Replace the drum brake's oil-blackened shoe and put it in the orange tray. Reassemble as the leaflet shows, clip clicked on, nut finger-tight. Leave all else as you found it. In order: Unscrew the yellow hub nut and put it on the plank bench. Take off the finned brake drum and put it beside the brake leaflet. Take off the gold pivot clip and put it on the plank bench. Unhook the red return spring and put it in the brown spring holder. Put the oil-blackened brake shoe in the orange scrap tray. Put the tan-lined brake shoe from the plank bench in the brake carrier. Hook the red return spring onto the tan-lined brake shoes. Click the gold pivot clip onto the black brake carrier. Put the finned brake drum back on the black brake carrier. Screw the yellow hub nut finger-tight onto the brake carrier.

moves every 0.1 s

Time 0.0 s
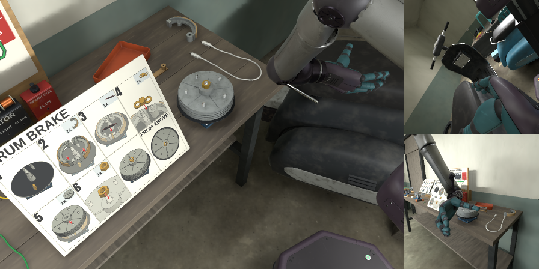C556 R607657414574510566564518425096t515488623i521606624m504606625r487607622l472604602e554573361

R501500500
Rm500498500
Ri498500500m500481499r500489501l500498501
R502499499i496500500m500456485r500458494l502476507
Ri495500500m502445462r502437467l506446496
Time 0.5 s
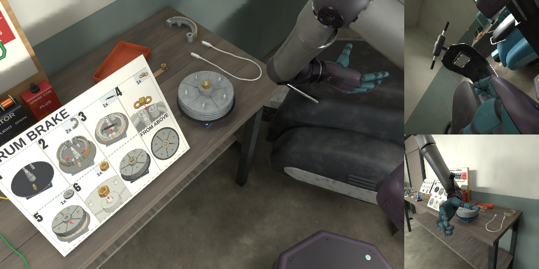C556 R607658414574510566564518425092t515488623i519606624m504584623r487591622l472598605e554573361

Rm502459456r503449447l507439468
Ri498500500m502482469r502476456l505461455
Rr501496479l501489465
Rm500499493l500501483
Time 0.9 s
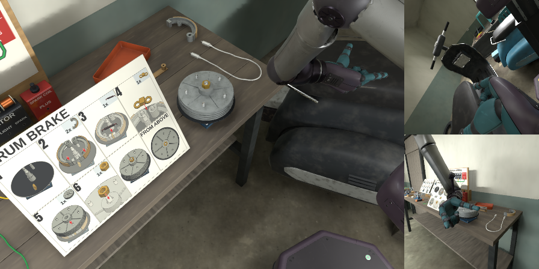C556 R607657414574510566564518425071t515488623i516605624m506544579r490539571l479538566e554573361

Rt500501500i500499500r500501495
R498497499501503503500t500511501i500489501r500501496l501500497
R493493498502506507500t500514501i500488501
R486487497504513514500t500515501i500485501
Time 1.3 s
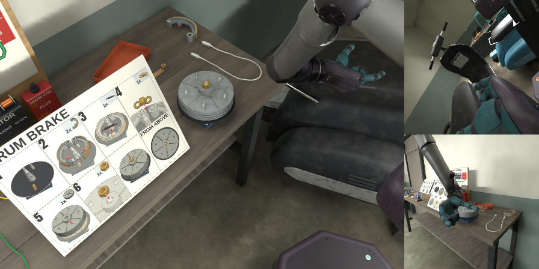C556 R606657414576511564562520424057t515497624i516595625m506543575r490540567l479539560e555572361

R480481495506519521500t500513500i500486500
R475476494508524527500t500513500i500487500
R471472493509527530500t500508500i500494500m500500499r500500499l500500499
R470470493510529532500t501524497i501479497m500500497r500500497l500500498
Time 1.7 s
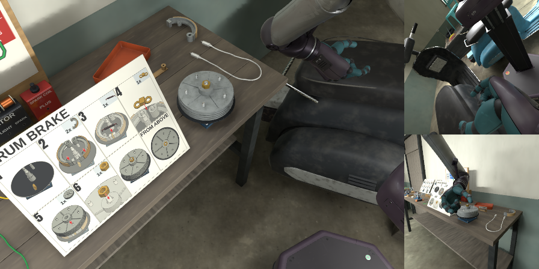C556 R599651411584528547534540415035t515512624i516581625m506543575r490540566l479539560e563558362

R469469493511530533500t499500500i500498500m501500500r500500499l500500499
R470469493511530533500t501516497i501482497m500500499r500500499l500500499
R471470492511531533500t500492501i499508501m500500502r500500502l500500501
R472470491510531532500i499507501m500500501
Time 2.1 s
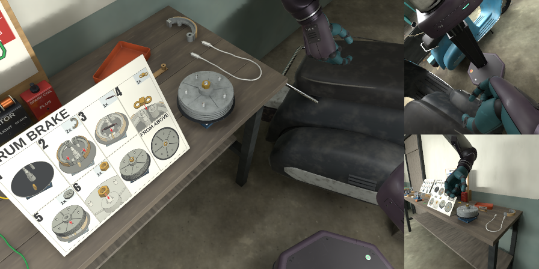C556 R588642408580554524487555418015t516525623i516567624m506543573r490540565l479539558e576542361

R472470491510531532500r500500501
R472470491510531532500e539464481
R473470491510532532500
R473471490509532532500
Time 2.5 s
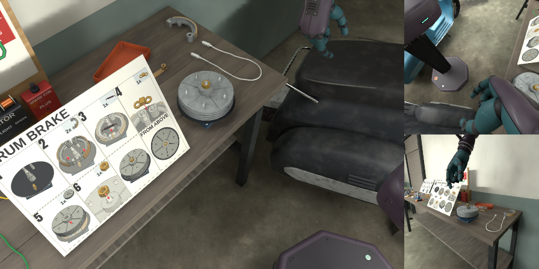C556 R577633405562578507442551437030t515516624i515578626m506543574r490540566l479539559e590530355

R474471490509532532500
R474472490508532532500
R475472490507532532500
R477475490506529529500
